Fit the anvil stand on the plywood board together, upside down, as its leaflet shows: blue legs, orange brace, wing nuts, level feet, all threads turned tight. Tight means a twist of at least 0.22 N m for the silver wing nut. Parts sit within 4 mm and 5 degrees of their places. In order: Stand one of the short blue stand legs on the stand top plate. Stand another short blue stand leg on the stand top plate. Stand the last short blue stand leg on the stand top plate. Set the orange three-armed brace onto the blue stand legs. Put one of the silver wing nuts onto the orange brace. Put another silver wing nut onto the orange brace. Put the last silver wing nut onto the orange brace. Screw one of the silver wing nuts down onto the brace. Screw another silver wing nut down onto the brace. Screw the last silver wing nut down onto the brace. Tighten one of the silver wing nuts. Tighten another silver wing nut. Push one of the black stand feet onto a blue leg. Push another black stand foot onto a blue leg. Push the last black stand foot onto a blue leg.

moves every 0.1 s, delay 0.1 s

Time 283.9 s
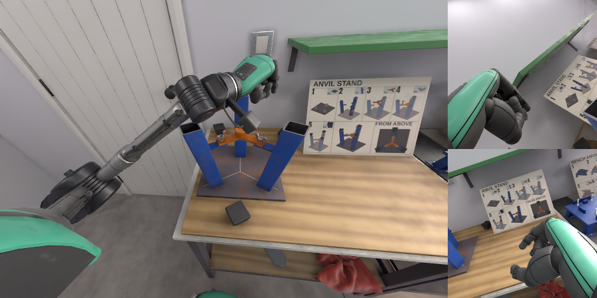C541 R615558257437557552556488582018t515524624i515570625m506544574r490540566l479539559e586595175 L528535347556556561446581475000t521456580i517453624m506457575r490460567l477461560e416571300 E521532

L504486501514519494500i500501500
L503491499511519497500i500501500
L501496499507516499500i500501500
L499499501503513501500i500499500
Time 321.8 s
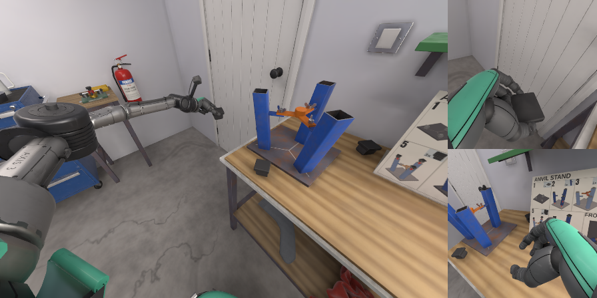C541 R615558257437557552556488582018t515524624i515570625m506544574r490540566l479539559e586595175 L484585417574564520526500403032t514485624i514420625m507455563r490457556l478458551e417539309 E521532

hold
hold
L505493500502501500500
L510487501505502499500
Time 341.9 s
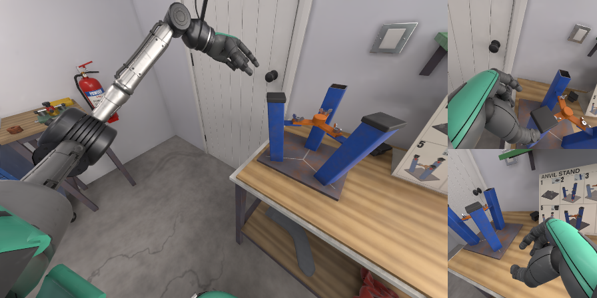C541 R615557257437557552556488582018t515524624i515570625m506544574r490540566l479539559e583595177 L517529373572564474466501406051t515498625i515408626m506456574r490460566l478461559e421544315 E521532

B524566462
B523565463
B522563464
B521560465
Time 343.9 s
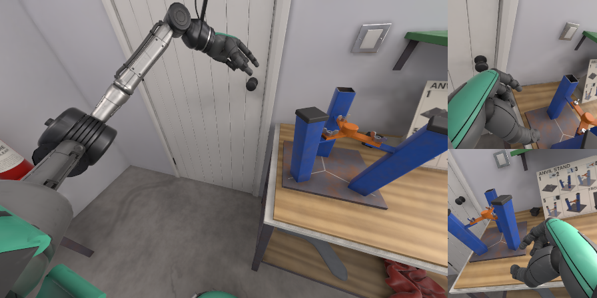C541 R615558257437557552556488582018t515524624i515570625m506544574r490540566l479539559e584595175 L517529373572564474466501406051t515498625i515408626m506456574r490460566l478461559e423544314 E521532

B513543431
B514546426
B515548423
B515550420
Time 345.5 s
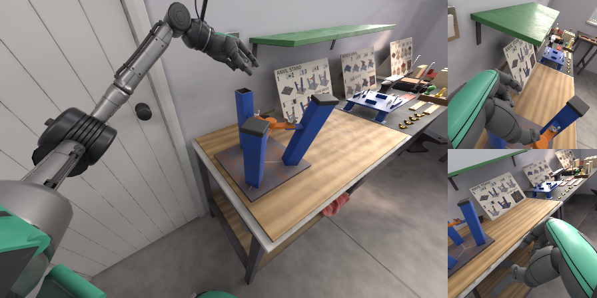C541 R615557257437557552556488582018t515524624i515570625m506544574r490540566l479539559e585595175 L517529373572564474465501406051t515498625i515408626m506456574r490460566l478461559e423544312 E521532

B502511483
hold
B501501498
B501501498
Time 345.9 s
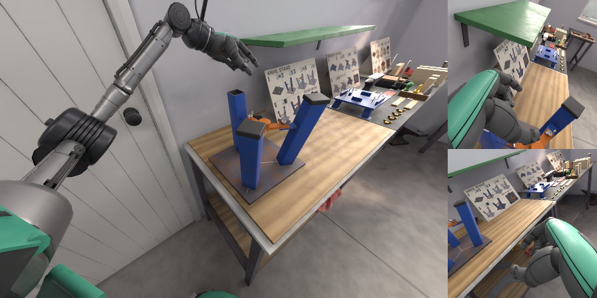C541 R615557257437558552556488582018t515524624i515570625m506544574r490540566l479539559e587595175 L517529373572564474465501406051t515498625i515408626m506456574r490460566l478461559e423544311 E521532

B500502497
B500503496
B501504495
B501504493
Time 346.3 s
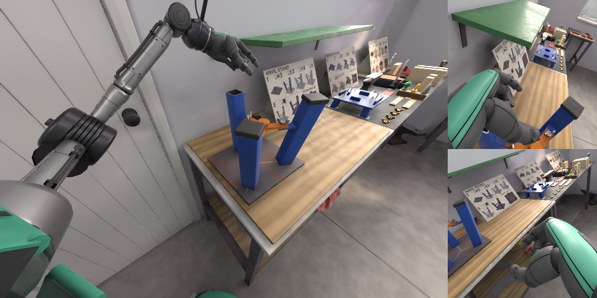C541 R615558257437557552556488582018t515524624i515570625m506544574r490540566l479539559e586595175 L517529373572564474465501406051t515498625i515408626m506456574r490460566l478461559e422544311 E521532

B501505491
B502506490
B502507489
B502508488
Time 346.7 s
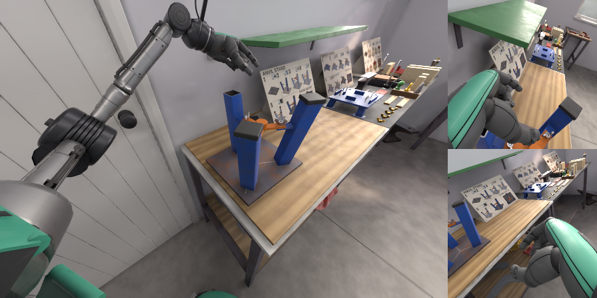C541 R615558257437557552556488582018t515524624i515570625m506544574r490540566l479539559e586595175 L517529373572564474465501406051t515498625i515408626m506456574r490460566l478461559e422544312 E521532

B502509487
B502509486
B502509485
B503509485
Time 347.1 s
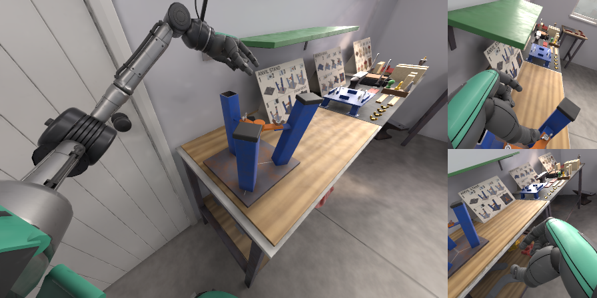C541 R615558257437557552556488582018t515524624i515570625m506544574r490540566l479539559e586595175 L517529373572564474465501406051t515498625i515408626m506456574r490460566l478461559e423544312 E521532

B503510485
B502510484
B502511483
B503511483
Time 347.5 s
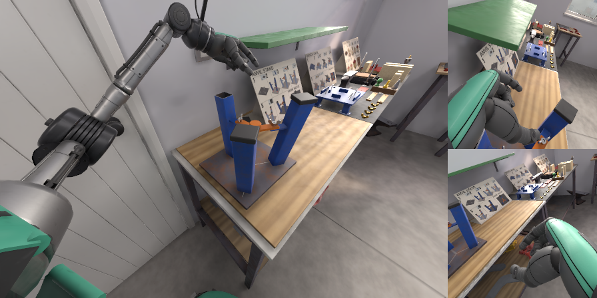C541 R615558257437557552556488582018t515524624i515570625m506544574r490540566l479539559e586595175 L517529373572564474465501406051t515498625i515408626m506456574r490460566l478461559e422544311 E521532

B503510483
B502510484
B502510484
B503510484
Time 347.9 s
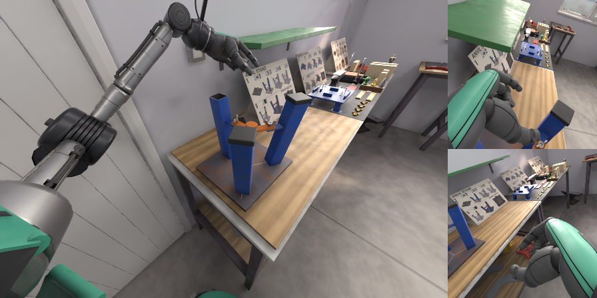C541 R615558257437557552556488582018t515524624i515570625m506544574r490540566l479539559e586595175 L517529373572564474466501406051t515498625i515408626m506456574r490460566l478461559e422544311 E521532

B503510485
B502510485
B502509486
B502508487
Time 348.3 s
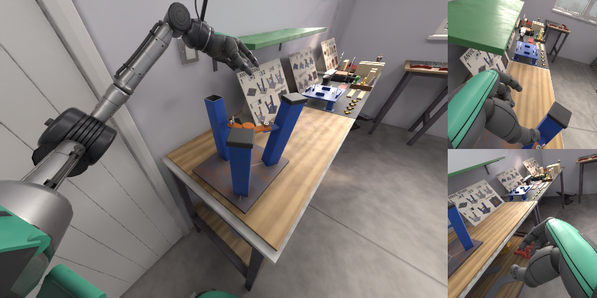C541 R615558257437557552556488582018t515524624i515570625m506544574r490540566l479539559e586595175 L517529373572564474465501406051t515498625i515408626m506456574r490460566l478461559e423544311 E521532

B502507488
B502507489
B502507490
B501506491
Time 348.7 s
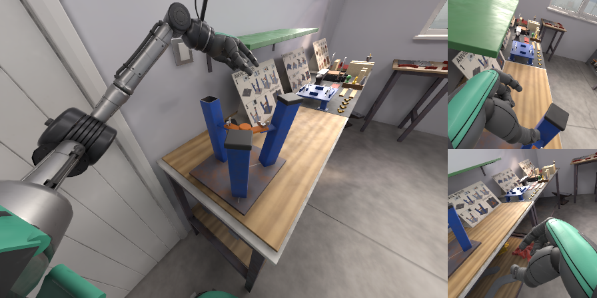C541 R615558257437557552556488582018t515524624i515570625m506544574r490540566l479539559e586595175 L517529373572564474465501406051t515498625i515408626m506456574r490460566l478461559e422544311 E521532

B501505492
B501504494
B501503495
hold
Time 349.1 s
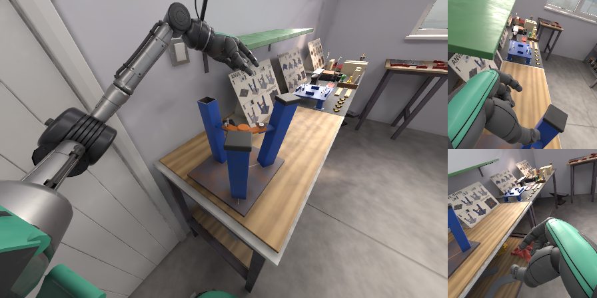C541 R615558257437557552556488582018t515524624i515570625m506544574r490540566l479539559e586595175 L517529373572564474465501406051t515498625i515408626m506456574r490460566l478461559e423544311 E521532

B500501498
hold
hold
hold
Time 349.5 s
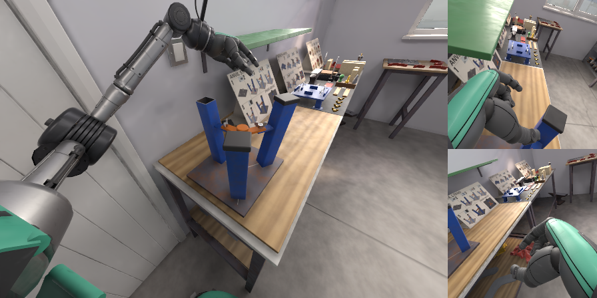C541 R615558257437557552556488582018t515524624i515570625m506544574r490540566l479539559e586595175 L517529373572564474465501406051t515498625i515408626m506456574r490460566l478461559e423544311 E521532

hold
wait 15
L498504504
L495509509499499501500
L492516516497497501500
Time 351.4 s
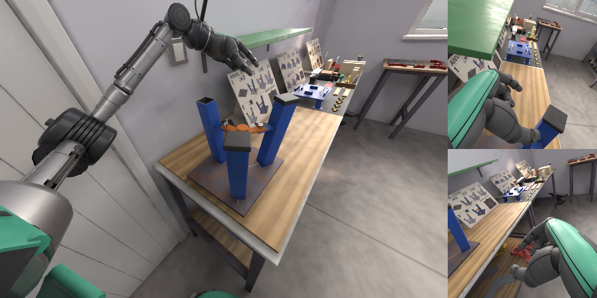C541 R615558257437557552556488582018t515524624i515570625m506544574r490540566l479539559e586595175 L517530374572564474466501406051t515498625i515408626m506456574r490460566l478461559e423544311 E521532

L488523522497496502500
L485529528497494503500
L482532531497492504500
L481533532497490505500
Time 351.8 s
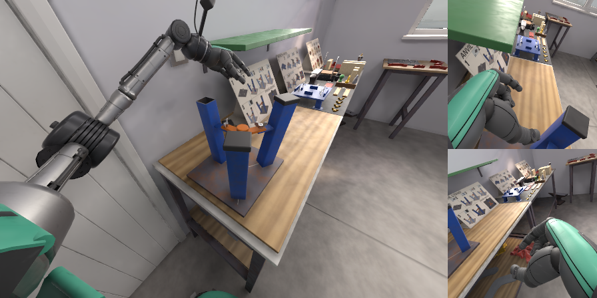C541 R615558257437557552556488582018t515524624i515570625m506544574r490540566l479539559e586595175 L512539382572565476471496404051t515498625i515408626m506456574r490460566l478461559e423546311 E521532

L481533533498488505500
L481532533499487504500
L480532533500486503500
L480531533501485502500
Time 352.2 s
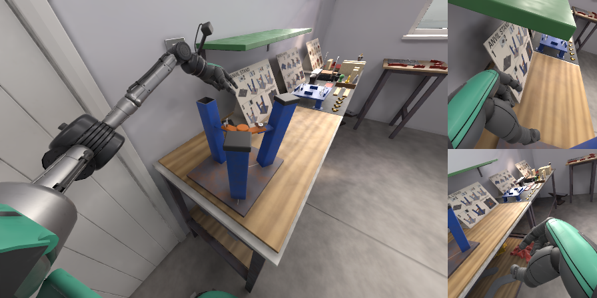C541 R615558257437557552556488582018t515524624i515570625m506544574r490540566l479539559e586595175 L503554397571569485488491401051t515498625i515408626m506456574r490460566l478461559e425548311 E521532

L481532533502485500500
L481533533504484498500e501508499
L481532532505484497500
L481529528505486497500
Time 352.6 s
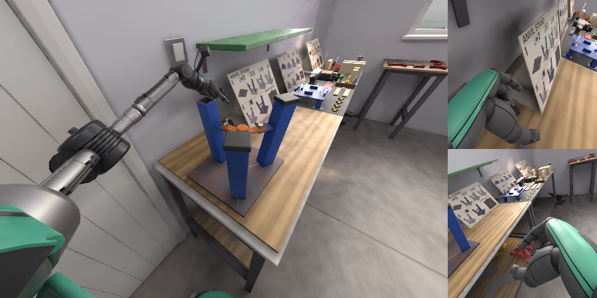C541 R615558257437557552556488582018t515524624i515570625m506544574r490540566l479539559e586595175 L494570414572569505512494401051t515498625i515408626m506456574r490460566l478461559e427552311 E521532

L484527523505488497500
L489519517504491497500
L494511511503494497500
L497505505
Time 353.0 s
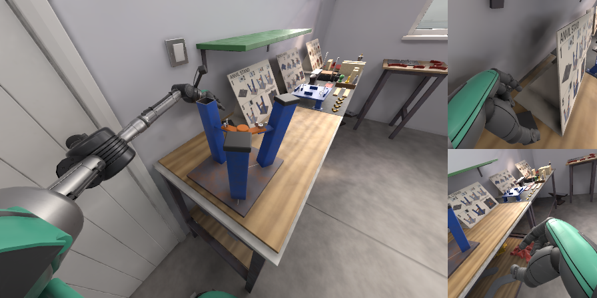C541 R615558257437557552556488582018t515524624i515570625m506544574r490540566l479539559e586595175 L488579423573566519526499403051t515498625i515408626m506456574r490460566l478461559e428556311 E521532

hold
hold
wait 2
R500500500 L500500500
R500506500e501506502 L500507500e502513500
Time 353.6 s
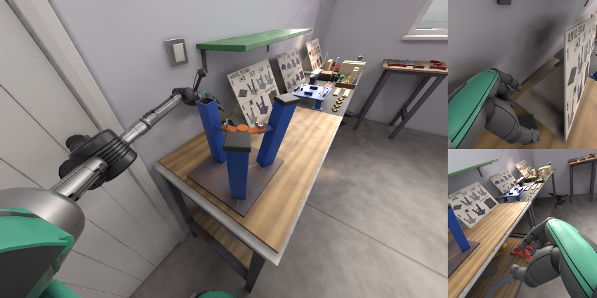C541 R615558257437557552556488582018t515524624i515570625m506544574r490540566l479539559e586595175 L487580424574564521528500404051t515498625i515408626m506456574r490460566l478461559e429557311 E521532

R500515501e501516504 L501518500e504530501
R501523502499500501500e500524505 L501528501499500500500e505542501
R501526502e499526505 L500528502e506544501
R500524500e498525505 L500526501e505542501
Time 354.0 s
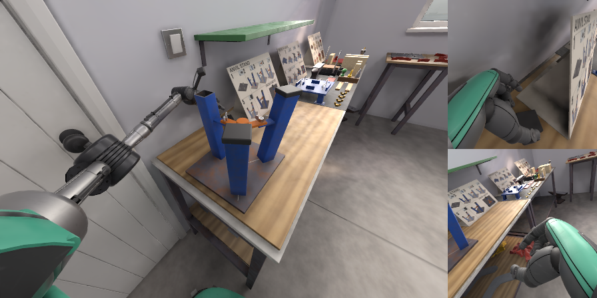C542 R614558254436558551556490582018t515524624i515570625m506544574r490540566l479539559e584596174 L486582421573565521528499404051t515498625i515408626m506456574r490460566l478461559e429565308 E521532

R499520499e500524505 L500520499500500500500e504538502
R499516499e502523505 L499513499e504537502
R500510498501500499500e506520505 L500507499501500500500e504534503
R500502499e505511503 L500499500e505521501
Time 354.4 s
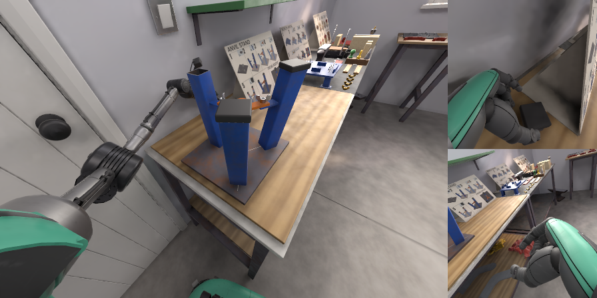C545 R612556250436558551556489582018t515524624i515570625m506544574r490540566l479539559e583594172 L484579416573565521529499404051t515498625i515408626m506456574r490460566l478461559e429567303 E521532

Le504506500
hold
hold
L500502499
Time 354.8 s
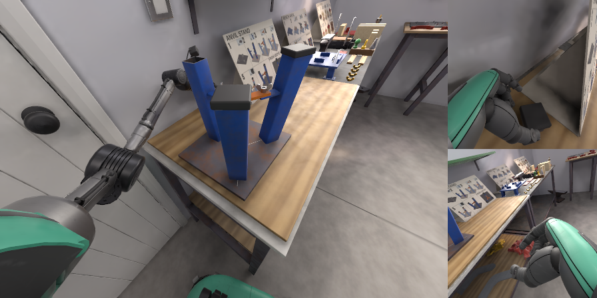C546 R612552248436558551555488582018t515524624i515570625m506544574r490540566l479539559e584592171 L483574415573564522529500404051t515498625i515408626m506456574r490460566l478461559e430568302 E521532

L501503500
L504505501t500495500i500505500m500500499r500500499l501500499
R500500499 L508509500t500499500i500501500m500501500r500500501l501500500
L512514501t500495500i500504500m500500499r501500500
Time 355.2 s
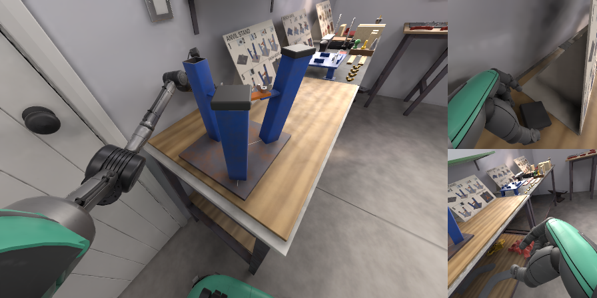C546 R612552248436558551555488582018t515524624i515570625m506544574r490540566l479539559e584592171 L483576415573564522529500404050t515497625i515409626m506456574r490460565l479461559e430568302 E521532

L514518502t500501500i500499500m500500501r500500501
L514518502
L511515502t500501500i500499500
L507510501500500499500
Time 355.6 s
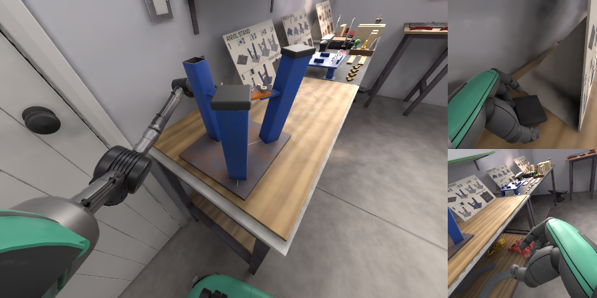C546 R612553248436558551556488582018t515524624i515570625m506544574r490540566l479539559e584592171 L489584415573564522529500404047t515496625i515411626m506456575r490460566l479461559e435570302 E521532

L503505501t500497500i500502500m500500499
Lt500492500i500508500
Lt500489500i500511500
Lt500490500i500511500
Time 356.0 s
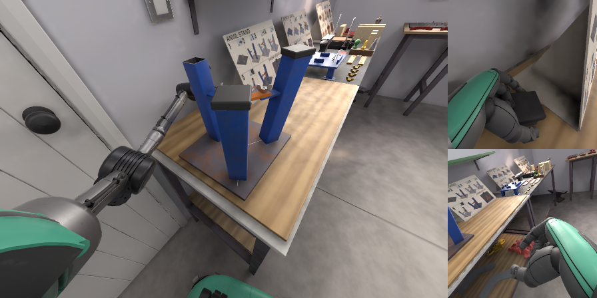C546 R612552248436558551555488582018t515524624i515570625m506544574r490540566l479539559e584592171 L491586416574564522529500404043t515493625i515413626m506456574r490460566l479461559e436570302 E521532

Lt500496500i500505500
Lt501483497i502517497m500500498r500500498l500500498
Lt502468493i503531492m500500497r500500497
Lt503462489i504537488m500500497l501500497
L500498500i504536489m500500497r500500497
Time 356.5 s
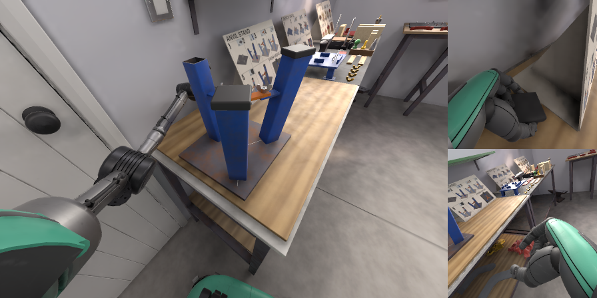C546 R612553248436558551555488582018t515524624i515570625m506544574r490540566l479539559e584592171 L491586416574564522529500404032t515486624i514422625m506456571r490460564l479461557e436570302 E521532

L500495500t503461488i506538488m500500497r500500497l501500497
L500489499t502464490i506535490m500500497
L499480499t501468492i505531492m500500497r500500497l500500498
L496472497501501500500t501473494i503527494m500500497l500500498
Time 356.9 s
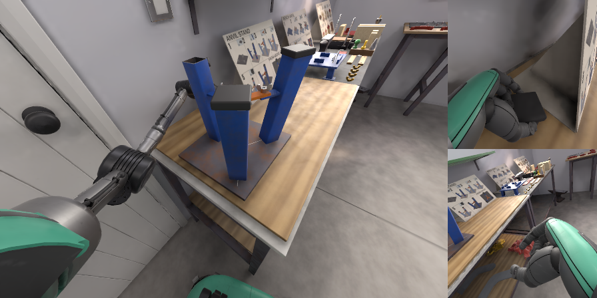C546 R612553248436558551555488582018t515524624i515570625m506544574r490540566l479539559e584592171 L491581416574564522529500404032t515486624i515421625m506456568r490460560l479461554e435569302 E521532

L491464494502504499500t501477496i502523496m500500497r500499497l500500498
L486460490503506499500t501480497i502519497m500500497l500499498
L482457484504508498500t501482497i502518497m500500497r500499498
L478455480505510498500t501482497r500499498l500499499
